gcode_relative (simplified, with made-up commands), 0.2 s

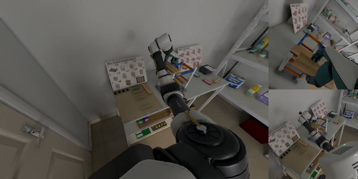R 458 -623 341, 1 -4 -100, -17 -99 4, 44, tips 15 16 124, 24 76 125, 6 76 125, -10 43 55, -22 41 51. Base. Camera 61 -49 712, 59 -37 -71, -53 -85 0

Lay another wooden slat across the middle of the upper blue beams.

G91 G1 X-3.5 Y3.8 Z3.2 A-0.2 B-0.2 C0.0 S29.5
M100 (base) 7.1 -14.6 0.0
